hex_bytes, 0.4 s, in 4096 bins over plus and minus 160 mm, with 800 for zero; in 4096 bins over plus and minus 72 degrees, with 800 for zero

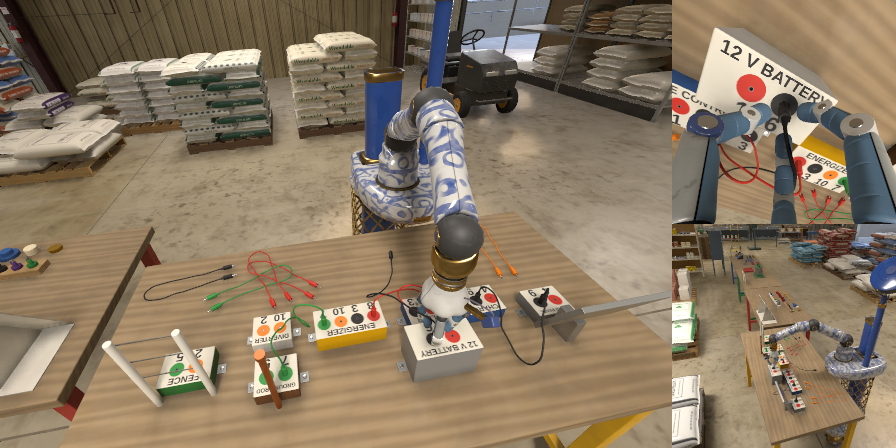R 182 572 381, 1 100 0, -99 1 -17, 29, tips 0 -22 146, 20 11 147, -19 11 146. Base. Camera 714, -3 60 80, 100 6 0

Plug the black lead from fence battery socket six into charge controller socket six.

7F9805677800800800CB7800800800800800800800800800800800800
